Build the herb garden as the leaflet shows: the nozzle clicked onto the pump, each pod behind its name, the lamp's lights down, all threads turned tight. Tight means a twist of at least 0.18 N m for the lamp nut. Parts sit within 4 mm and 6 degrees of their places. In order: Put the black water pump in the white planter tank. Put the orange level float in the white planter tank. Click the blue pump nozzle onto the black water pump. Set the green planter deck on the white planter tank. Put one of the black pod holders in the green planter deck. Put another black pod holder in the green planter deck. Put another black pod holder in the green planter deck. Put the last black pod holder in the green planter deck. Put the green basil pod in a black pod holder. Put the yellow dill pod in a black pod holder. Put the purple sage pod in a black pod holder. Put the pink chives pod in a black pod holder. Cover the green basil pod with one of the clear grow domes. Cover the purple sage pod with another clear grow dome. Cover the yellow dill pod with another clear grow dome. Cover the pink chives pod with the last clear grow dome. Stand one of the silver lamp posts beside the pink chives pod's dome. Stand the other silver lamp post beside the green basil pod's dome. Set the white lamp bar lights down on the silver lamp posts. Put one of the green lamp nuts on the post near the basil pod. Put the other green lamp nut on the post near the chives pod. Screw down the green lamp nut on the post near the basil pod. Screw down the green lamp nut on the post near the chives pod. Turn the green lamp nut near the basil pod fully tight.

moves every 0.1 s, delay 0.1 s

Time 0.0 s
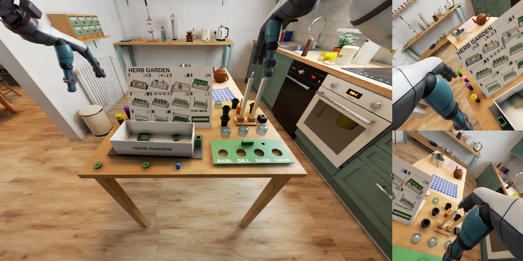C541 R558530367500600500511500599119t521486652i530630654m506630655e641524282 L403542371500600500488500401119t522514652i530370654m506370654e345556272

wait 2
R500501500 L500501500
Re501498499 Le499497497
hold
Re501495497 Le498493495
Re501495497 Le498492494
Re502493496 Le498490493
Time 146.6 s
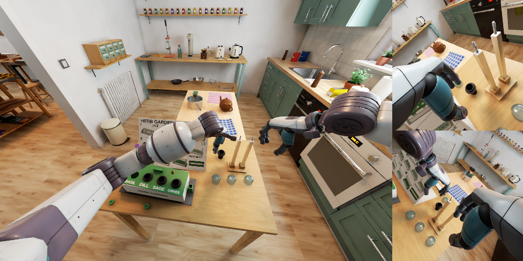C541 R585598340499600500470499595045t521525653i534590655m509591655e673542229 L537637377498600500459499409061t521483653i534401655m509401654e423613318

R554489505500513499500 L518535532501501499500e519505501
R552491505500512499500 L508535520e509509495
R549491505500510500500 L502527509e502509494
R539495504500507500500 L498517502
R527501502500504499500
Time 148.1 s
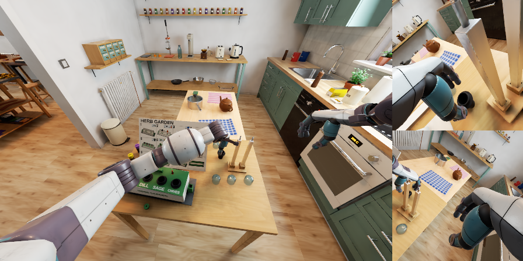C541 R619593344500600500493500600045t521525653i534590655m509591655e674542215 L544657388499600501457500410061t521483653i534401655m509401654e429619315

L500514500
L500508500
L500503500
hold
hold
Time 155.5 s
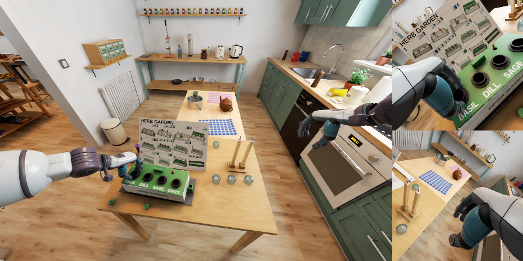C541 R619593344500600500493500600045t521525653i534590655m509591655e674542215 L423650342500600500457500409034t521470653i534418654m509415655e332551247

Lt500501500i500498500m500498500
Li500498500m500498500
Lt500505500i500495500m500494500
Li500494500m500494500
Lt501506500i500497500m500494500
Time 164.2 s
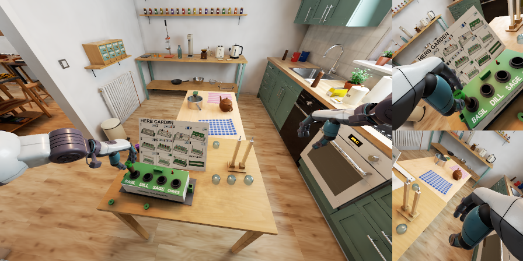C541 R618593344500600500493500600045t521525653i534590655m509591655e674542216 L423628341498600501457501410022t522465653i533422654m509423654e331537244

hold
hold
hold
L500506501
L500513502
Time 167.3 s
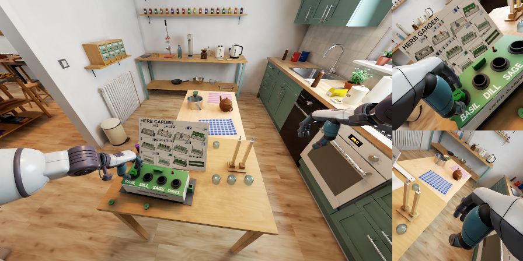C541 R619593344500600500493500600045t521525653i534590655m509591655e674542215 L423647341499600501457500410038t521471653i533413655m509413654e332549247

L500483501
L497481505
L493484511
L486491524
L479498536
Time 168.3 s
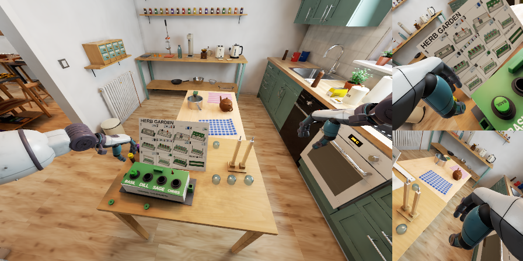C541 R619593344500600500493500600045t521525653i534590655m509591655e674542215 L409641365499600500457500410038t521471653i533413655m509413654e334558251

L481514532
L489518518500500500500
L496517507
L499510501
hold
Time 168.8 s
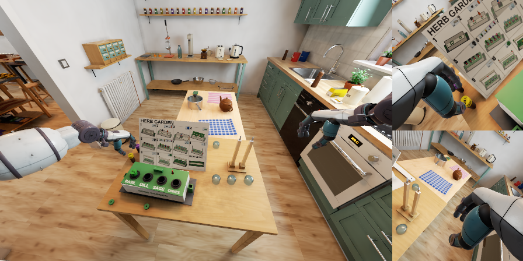C541 R619593344500600500493500600045t521525653i534590655m509591655e674542215 L401649379499600500457500410038t521471653i533413655m509413654e338570258

hold
hold
L500507500t500502500i500498500m500498500
L500513499t500503500i500497500m500497500
L500517499
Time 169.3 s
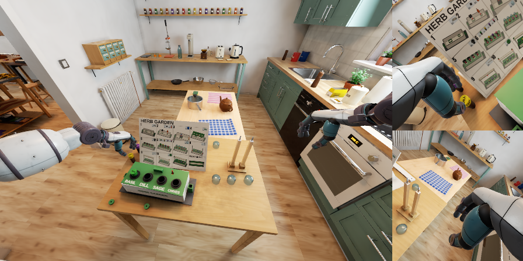C541 R619594344500600500493500600045t521525653i534590655m509591655e674542216 L401651379499600500457500410040t521472653i533412655m509412654e338571258

L499516500
L500515500
L501513500
hold
L500503499
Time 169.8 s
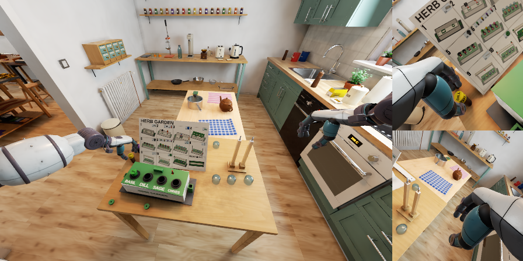C541 R619593344500600500493500600045t521525653i534590655m509591655e674542216 L401659379499600500457500410044t521474653i533410655m509410654e339574259

hold
hold
Lt501497500i500501500m500501500
Lt501494500i500505500m500504500
hold
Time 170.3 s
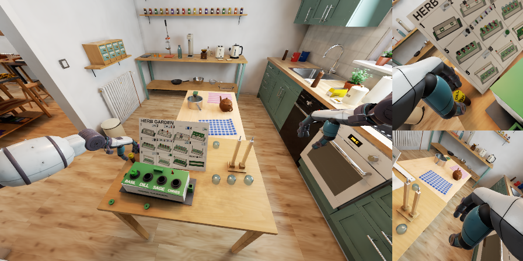C541 R619593344500600500493500600045t521525653i534590655m509591655e674542216 L401659379499600500457500410042t521473653i533411655m509411654e339574259

Lt500495500i500505500m500504500
Lt500496500i500505500m500504500
Lt500496500i500505500m500504500
Lt500496500i500505500m500504500
Lt500496500i500505500m500504500
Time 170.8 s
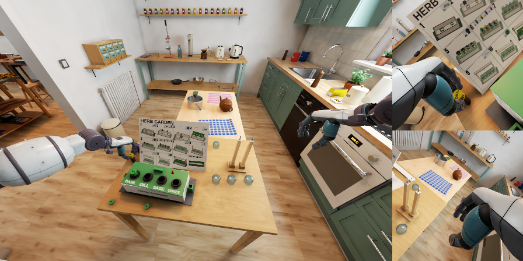C541 R619593344500600500493500600045t521525653i534590655m509591655e674542216 L401659379499600500457500410025t522465653i534420655m509418654e339574259

Lt499496500i500505500m500504500
Lt500501500i500500499m500504500
Lt500497499i500502499m500500499
Lt501493498i500503499m500501499
L500498500
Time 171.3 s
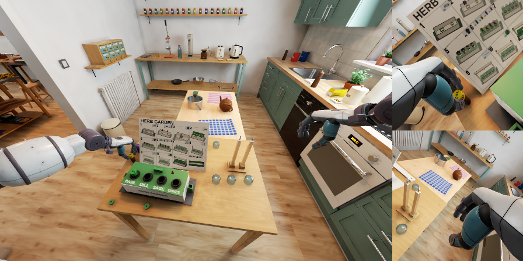C541 R619594344500600500493500600045t521525653i534590655m509591655e674542216 L401659379499600500457500410023t521464653i534422654m509421654e339574259

L500490500500501500500
L500479500500503500500t500495499
L503466500500508500500
L507457498500513500500
L514456493500517500500t501494499i499503499
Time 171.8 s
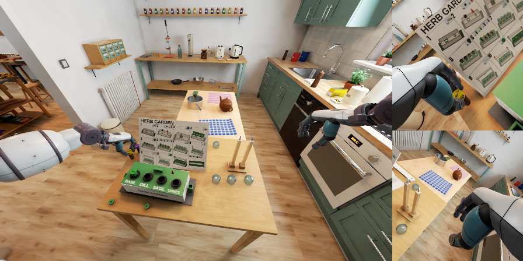C541 R619593344500600500493500600045t521525653i534590655m509591655e674542216 L402646379499600501447500415022t521463653i534422654m509420654e337568258

L522463487499518500500m500503499
L527472483499519500500t501493498i499504499
L529479480499519499500
L529484477499519499500
L528487475499519500500
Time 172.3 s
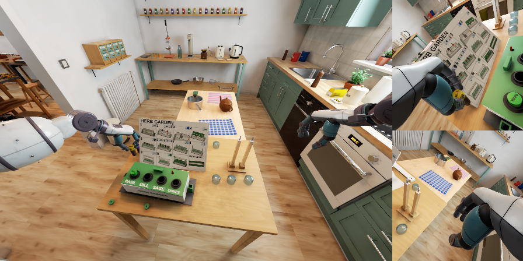C541 R619594344500600500493500600045t521525653i534590655m509591655e674542216 L416632369499600501422500438021t522463653i534422654m509420654e337565259

L527489473500519500500
L527491472499519499500
L527492470499519499500
L527493468499519500500
L528494464499518500500
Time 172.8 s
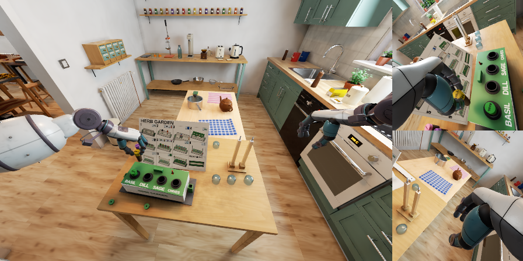C541 R619593344500600500493500600045t521525653i534590655m509591655e674542216 L430627354499600502405499468021t522463653i534422654m509420654e337566259

L529495462499518500500e501500503
L526500464499515500500
L520505471499512499500
L512511482499507499500
L505514493
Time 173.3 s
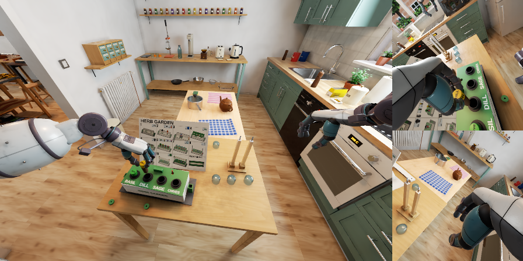C541 R619593344500600500493500600045t521525653i534590655m509591655e674542216 L441628338499600502400499491021t522463653i534422654m509420654e337567260

L501511498
hold
hold
hold
L498505500499500499500
L496511500498500498500
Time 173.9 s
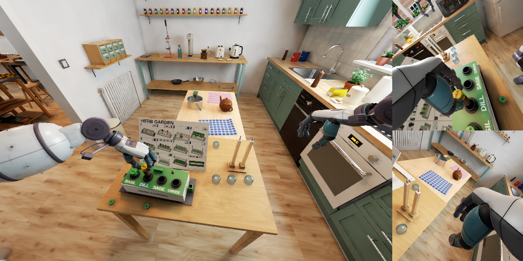C541 R619593344500600500493500600045t521525653i534590655m509591655e674542216 L442630338499600501400499492021t522463653i534422654m509420654e337567260

L497518500
L499522500
L500524500
L500523500
L500522500
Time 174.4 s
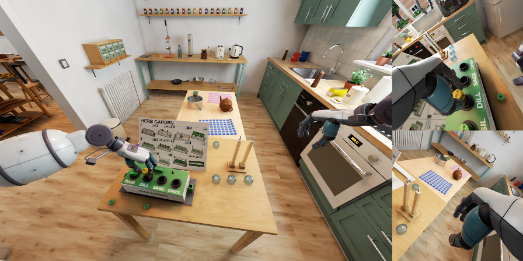C541 R619593344500600500493500600045t521525653i534590655m509591655e674542216 L441641338501600499400501492021t522463653i534422654m509420654e338572259

L500519500
L500510500
L500503500t502494499
hold
hold
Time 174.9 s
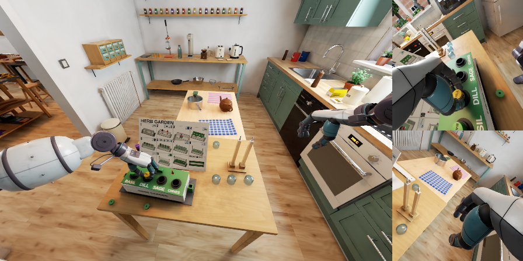C541 R619593344500600500493500600045t521525653i534590655m509591655e674542216 L441647338501600499400501492021t522463653i534422654m509421654e339574259

Lt501497500i500502500m500501500
Lt499500500i500499500m500499500
hold
Lt500500499i500499500m500499500
Lt500501500i500499500m500499500
Lt500502500i500498500m500498500
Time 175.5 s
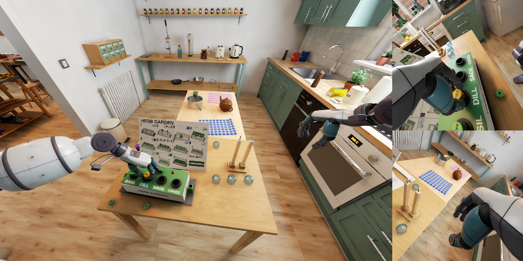C541 R619593344500600500493500600045t521525653i534590655m509591655e674542216 L441647338501600499400501492024t522464653i534421655m509419654e339574259

Lt500505500i500495500m500494500
Lt500506500i500493500m500494500
Lm500496500
hold
hold
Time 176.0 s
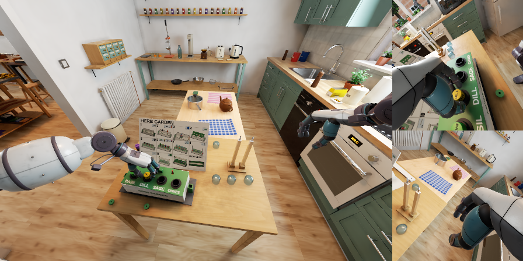C541 R619593344500600500493500600045t521525653i534590655m509591655e674542216 L441647338501600499400501492037t521471653i534413655m509413654e339574259

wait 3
L500494500
L500484500
L498471504500503500500
L495461510500510500500
L490461518500516500500
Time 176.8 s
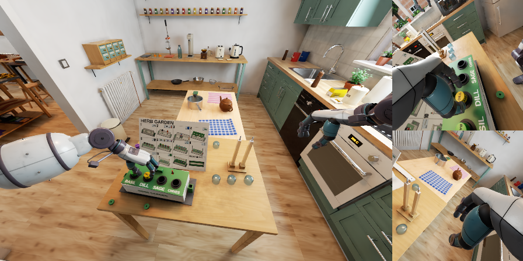C541 R619593344500600500493500600045t521525653i534590655m509591655e674542216 L440638339501600500400501495037t521471653i534413655m509413654e339572261

L486468526499519500500
L482477531499519501500e516515531
L482484532500519501500e518515533
L482488532500520501500e521515534
L483492531500520501500
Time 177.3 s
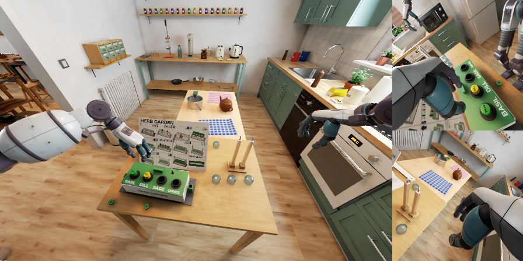C541 R618593344500600500493500600045t521525653i534590655m509591655e674542215 L433625351501600500403501525037t522471653i534413655m509413654e345577271

L483494530500520501500
L483498529499519501500
L483499530500519501500
L483501530500520501500e523500533
L483503530500520502500e520490533
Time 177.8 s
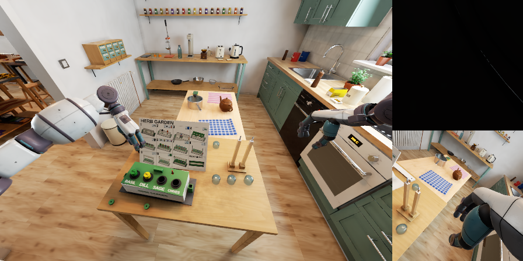C541 R619593344500600500493500600045t521525653i534590655m509591655e674542216 L424622367501600499418501558037t522471653i534413655m509413654e356583289

L483504529501519502500e518482531
L484505529501519501500e518478530
L483507529501520501500e519477530
L483512529500520501500e520478530
L483514530501519501500e522480529
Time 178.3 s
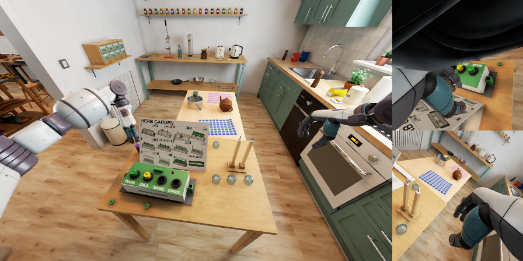C541 R619594344500600499493501600045t521525653i534590655m509591655e674542216 L414625383500600499447501585037t522471653i534413655m509413654e369572308

L483518530501519501500e524482527
L484523528501520501500e527486526
L487532522501519501500e526490523
L491539515502518502500e522492518
L494539508502515502500e517499512
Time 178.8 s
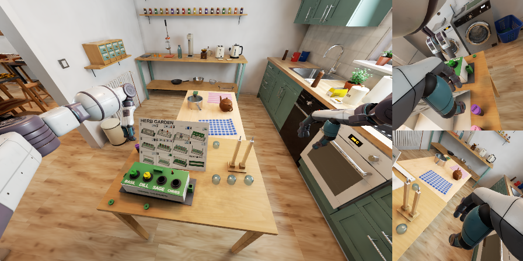C541 R618593344500600500493500600045t521525653i534590655m509591655e674542215 L406638396501600499479501598037t522471653i534413655m509413654e382566320

L497533503501510501500e511506506
L499521500
L500510500
hold
hold
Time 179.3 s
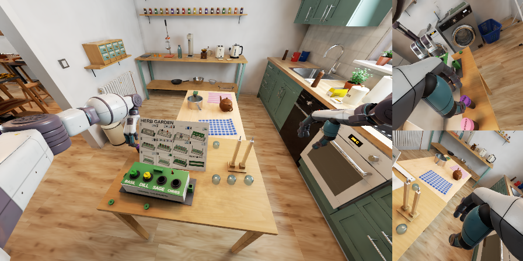C541 R619593344500600500493500600045t521525653i534590655m509591655e674542215 L405649398500600500491500600037t521471653i534413655m509413654e385568322

hold
L500506500t500503500i500497500m500497500
L500512500
L500517500t500503500
L500517501
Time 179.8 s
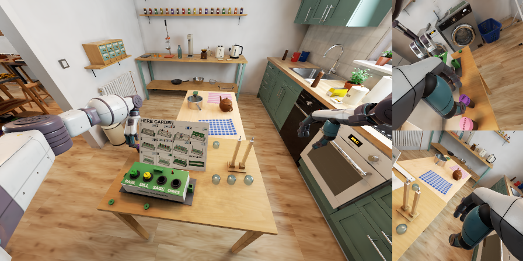C541 R619593344500600500493500600045t521525653i534590655m509591655e674542215 L405652398500600500491500600042t521473653i534411655m509411654e386569322

L500516500
L500513500
L500506500
hold
hold
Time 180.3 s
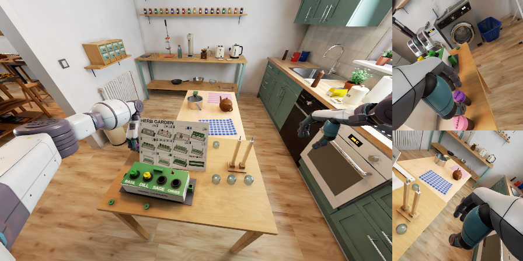C541 R619593344500600500493500600045t521525653i534590655m509591655e674542215 L405659398500600500491500600044t521474653i534410655m509410654e388573323

Lt500496500i500504500m500503500
Lt500495500i500505500m500504500
Lt500495500i500505500m500504500
Lt500496500i500505500m500504500
Lt500497500i500505500m500504500
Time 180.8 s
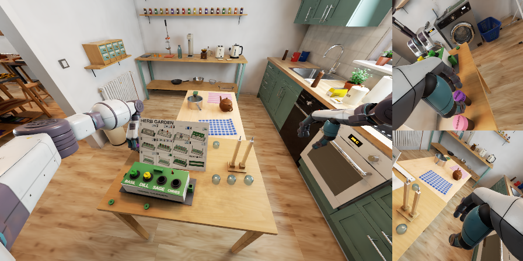C541 R619593344500600500493500600045t521525653i534590655m509591655e674542215 L405659398500600500491500600035t521469653i534415655m509414654e388573323

Lt500497500i500505500m500504500
Lt500496500i500505500m500504500
Li500506500m500504500
Lt500496500i499506500m500504500
Lt500501500i499500499m500504500
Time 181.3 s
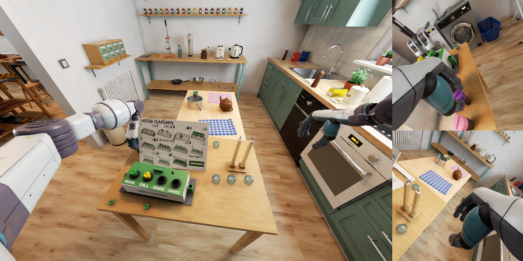C541 R619593344500600500493500600045t521525653i534590655m509591655e674542215 L405659398500600500491500600023t521465653i534423655m509421654e388573323

L500501500i499499499m500504500
Lt500497499i500503499m500499500
Lt501493499i500506500m500499500
Lt500492499m500500499
L500495500t501494499i499504499
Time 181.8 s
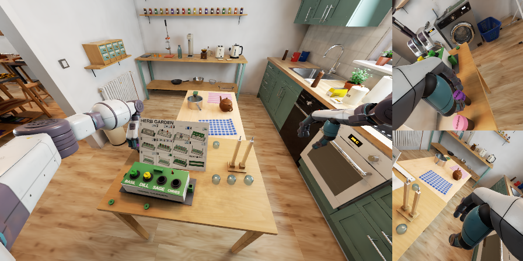C541 R619593344500600500493500600045t521525653i534590655m509591655e674542215 L405659398500600500491500600022t521465653i534424655m509422654e388573323

L500485500
L497473495m500502500e485485495
L493463486i499505499e473479487
L494460475500501500500t501494499
L500461465500503500500t501493498i499506498
